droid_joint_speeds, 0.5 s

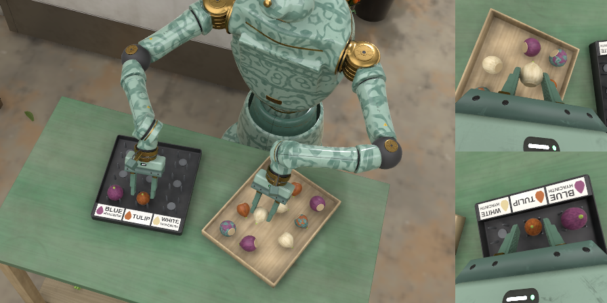R joints 93 35 -74 80 -140 81 7, 723 -196 59, 51 14 -85, 26 -97 -1, 49. L joints 99 38 -80 103 -150 96 32, 641 155 89, 52 -6 -85, -7 -100 2, 43. Torso joints 184. Base. Camera 1446 366 1739, -49 -20 -85, -43 90 3

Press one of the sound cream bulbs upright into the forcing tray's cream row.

[0.29, -0.24, 0.19, -0.52, 0.75, 0.57, -0.46, 0.45, -0.43, 0.13, 0.48, 0.24, 0.17, -0.91, 0.05, 0.67, 0.000, 0.000, 0.000, 0.000]
